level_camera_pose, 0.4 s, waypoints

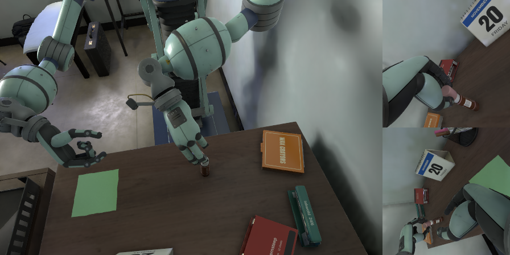R -249 439 266, 99 -1 15, 12 71 -70, 18, tips 15 24 124, 16 70 125, 6 44 74, -10 41 66. L -17 490 263, 40 91 -12, -30 26 92, 16, tips 15 -31 124, 24 -63 126, 6 -62 125, -10 -42 56. Camera 598, -6 82 57, 100 7 0
R438610317599499515512571430018t500500500i500500500m500500500r500500500 L496622316540591488470526592016t500500500i500500500m500500500r500500500

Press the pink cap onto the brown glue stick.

R438610317599499515512571430019t500501500 L496623315540591489470524592001t502480494i498512496m500509496
